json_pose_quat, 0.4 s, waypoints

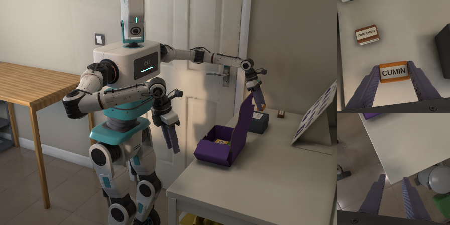R 484 -322 1022, 14 20 -97, 87 -49 2, 35. L 559 561 901, 41 2 -91, 3 -100 0, 57. Base. Camera 1112 -1402 1694, -47 79 -39, 86 52 0
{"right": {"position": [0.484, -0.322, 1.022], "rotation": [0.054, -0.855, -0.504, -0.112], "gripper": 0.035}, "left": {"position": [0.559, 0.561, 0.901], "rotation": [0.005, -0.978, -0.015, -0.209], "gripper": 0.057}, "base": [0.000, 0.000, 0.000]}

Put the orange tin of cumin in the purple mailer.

{"left": {"position": [0.550, 0.457, 0.980], "rotation": [-0.002, -0.978, -0.023, -0.209], "gripper": 0.052}}
